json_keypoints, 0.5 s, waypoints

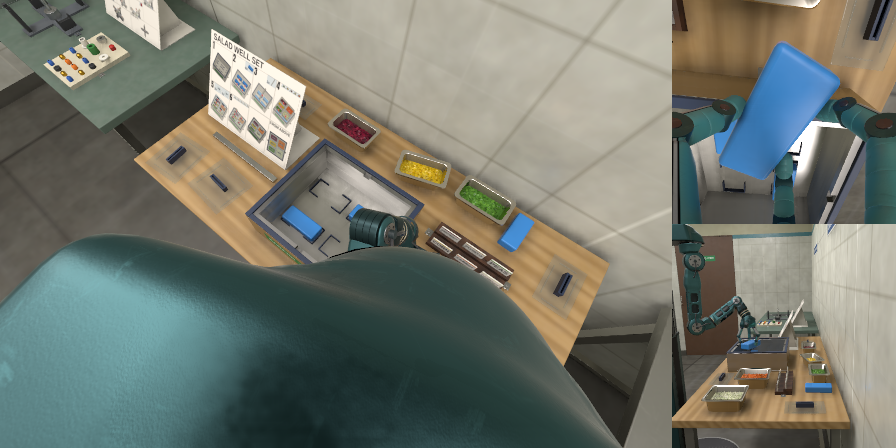R 343 29 183, -1 -1 -100, -83 56 0, 67, tips 0 -47 153, 34 20 152, -34 20 152. Base. Camera 82 29 879, 35 20 -91, 49 -87 0
{"arm": {"points": [343.9, 30.4, 302.8, 379.2, 5.4, 182.8, 307.2, 53.6, 182.8], "thumb": [0.0, -46.6, 152.6], "index": [33.9, 19.6, 151.5], "middle": [-33.9, 19.6, 151.6]}, "base": [0.0, 0.0, 0.000]}

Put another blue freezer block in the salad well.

{"arm": {"points": [326.2, 135.6, 282.6, 361.0, 126.7, 162.7, 291.7, 143.8, 162.6], "thumb": [0.0, -28.3, 149.4], "index": [28.9, 7.5, 149.5], "middle": [-28.7, 7.4, 149.0]}}
